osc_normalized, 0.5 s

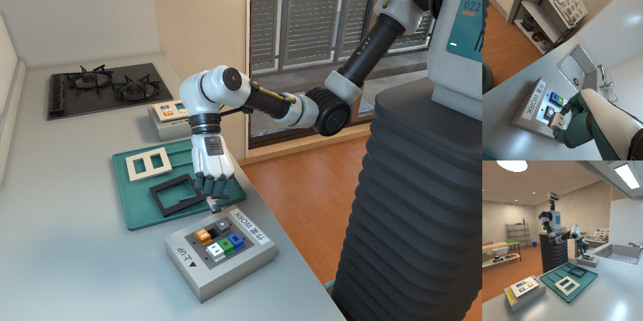R 523 -171 115, 19 -2 -98, 10 100 0, 13, tips 15 27 124, 15 66 126, 7 45 63, -11 43 56, -22 41 51. Base. Camera 768 357 616, -42 -71 -57, -86 51 0

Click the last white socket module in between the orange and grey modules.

[0.119, 0.167, -0.089, -0.005, -0.002, 0.266, 1.00, 0.007, 0.002, 0.005, 0.003, -0.009, 0.000, 0.000, -0.002, 0.018, 0.002, -0.008, 0.011, 0.003, -0.006, 0.007, 0.000, 0.000, 0.000]
